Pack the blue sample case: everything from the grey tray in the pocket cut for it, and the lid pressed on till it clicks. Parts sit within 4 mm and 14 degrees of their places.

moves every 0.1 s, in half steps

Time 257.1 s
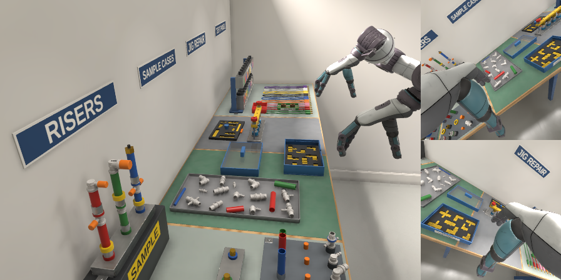C525 R631613601500600499406500534119t521486652i530630654m506630655e724597677 L609617467501600500594499466119t522514652i530370654m506370654e676628374

hold
R500496500e494506499 L500496500
R500486500e486514497 L502486499e494496506
R502474499e481512496 L502474499e492492505
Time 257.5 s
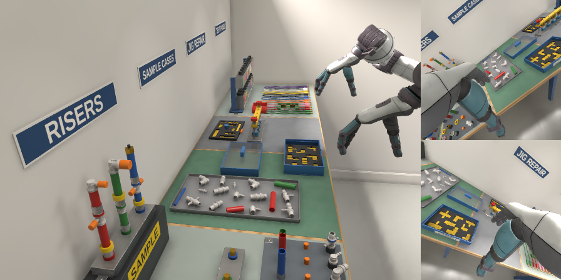C525 R631612601500600499406500534119t521486652i530630654m506630655e722599677 L609615466501600500594500466119t522514652i530370654m506370654e675628374

R502462499e481504493 L500464500e489482509
R502454499e479496490 L500454500e486478511
R500444500501500502500e481488489 L502444499e482474516
R500446500e484482489 L500446500500500500500e484470515
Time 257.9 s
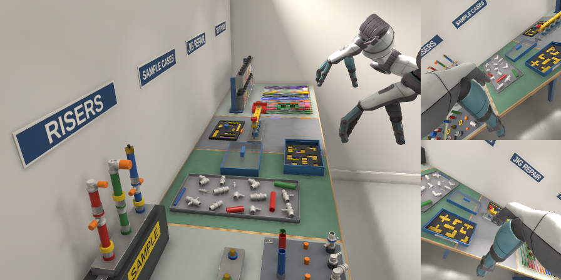C525 R632600601499600499406499534119t521486652i530630654m506630655e718598675 L610604466501600501594500466119t521514652i530370654m506370654e672623377

R499452498e489476490 L500452500e492466510
R499454498e491474489 L500454500e494464509
R500454500e492474491 L500454500e495464508
R500452500e492472491 L500452500e494464509
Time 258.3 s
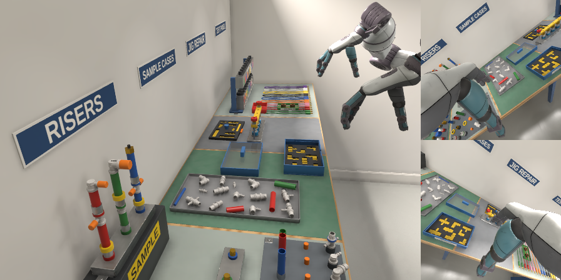C525 R632590601499600499406499534119t521486652i530630654m506630655e716593673 L610594466501600501594500466119t522514652i530370654m506370654e670615379

R500454500e493470490 L501454502e495462508
R500456500e495470492 L500454500e498462504
R500458500e495472492 L500456500e498464504
R502458499e495474492 L500458500501500502500e499466506
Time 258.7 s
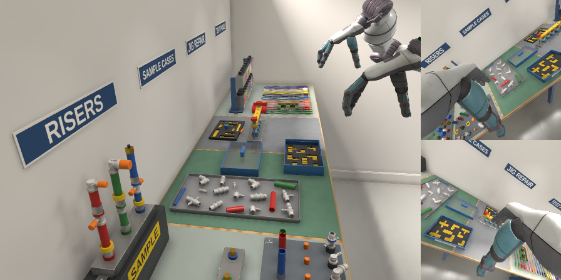C525 R632580601499600499406499534119t521486652i530630654m506630655e715587671 L610584466500600501594500466119t522514652i530370654m506370654e669607380

R499454498e493470490 L500454500e497464507
R499458498e495472492 L500458500e499462506
R500460500e496476491 L500462500e499464506
R500460500e496478491 L500460500e499462506
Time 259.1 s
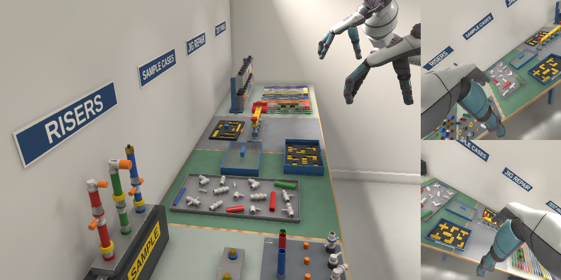C525 R632572601499600499406499534119t521486652i530630654m506630655e714581669 L610576466500600501594500466119t522514652i530370654m506370654e669600381

R500462500e494480487 L498462501e499464506
R498474501e495488489 L498474501499500498500e504468502
Re496498491 L498486501e507476500
R497500499499500498500e496508493 L498498501
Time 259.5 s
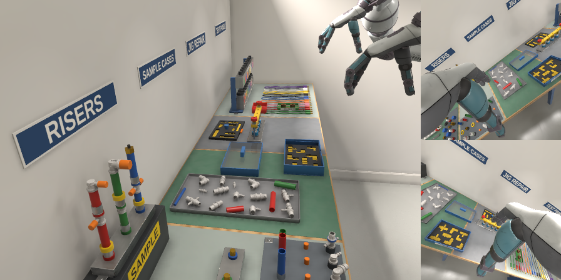C525 R632566601499600499406499534119t521486652i530630654m506630655e713578667 L610570466501600501594500466119t521514652i530370654m506370654e670593382

Re490514492 L498504501
R498500501
R500496500
hold
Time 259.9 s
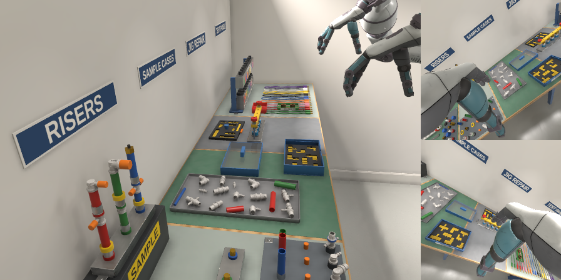C525 R631567601500600499406500534119t521486652i530630654m506630655e712580666 L609571467501600501594500466119t522514652i530370654m506370654e670593382

hold
B500501500
B501504500
B503506500
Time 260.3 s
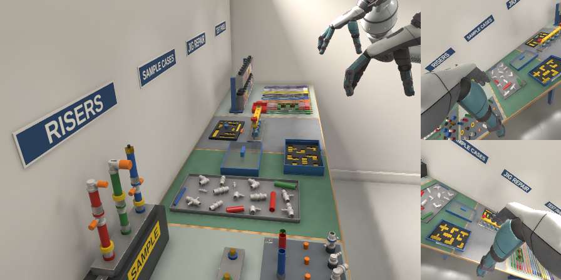C525 R631567601500600499406500534119t521486652i530630654m506630655e712580666 L609571466500600500594500466119t522514652i530370654m506370654e670593381

B504509500
B504511500
B505514500
B506516500
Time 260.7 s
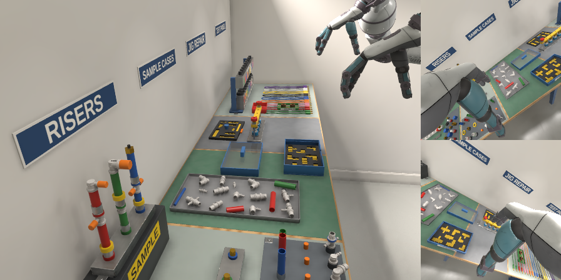C525 R627567596500600499406500534119t521486652i530630654m506630655e708580662 L605571462501600500594500466119t522514652i530370654m506370654e667593378

B507518500
B507521500
B508523500
B509525500
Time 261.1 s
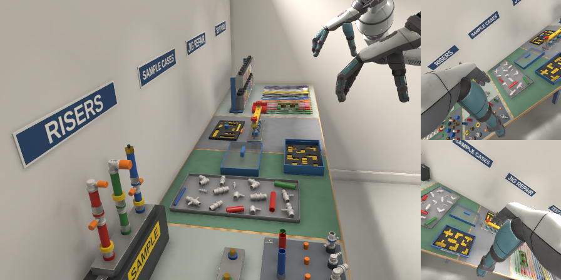C525 R622567590500600499406500534119t521486652i530630654m506630655e702580655 L600571456501600500594500466119t522514652i530370654m506370654e661593371

B510526500
B511528500
B512530500
B512532501
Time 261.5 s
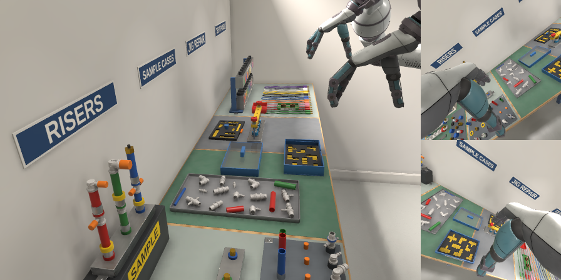C525 R613567579500600499406500534119t521486652i530630654m506630655e694580646 L591570445500600500594500466119t522514652i530370654m506370654e652593361

B512534501
B513535500
B514536500
B514538500
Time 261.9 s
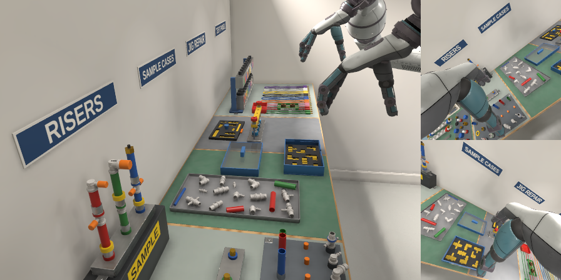C525 R602567566500600499406500534119t521486652i530630654m506630655e684580633 L580570432500600501594500466119t522514652i530370654m506370654e642593349

L498500501 B514539500
B514539500
B515540500
B515540500
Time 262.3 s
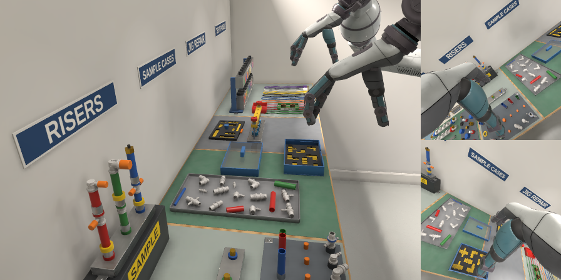C525 R591567552500600499406500534119t521486652i530630654m506630655e672580620 L569570418500600501594500466119t522514652i530370654m506370654e631593335

B515541500
B515541501
B516541500
B516541500
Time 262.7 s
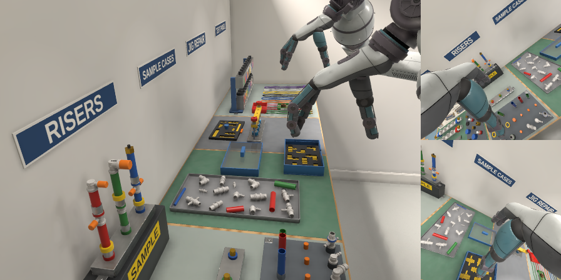C525 R578567538500600499406500534119t521486652i530630654m506630655e660580605 L556570404500600501594500466119t522514652i530370654m506370654e619593321

B515541500
B515541500
B515540500
B515540500
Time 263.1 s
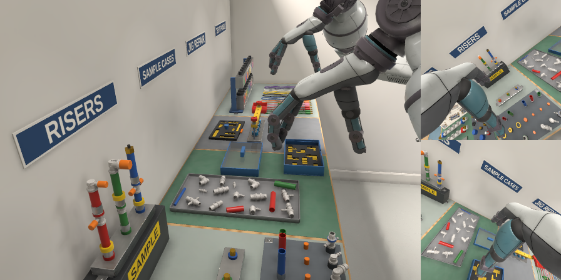C525 R568567526500600499406500534119t521486652i530630654m506630655e648580591 L546570391501600501594500466119t522514652i530370654m506370654e607593307

B514539501
B514538500
B513536500
B513535500
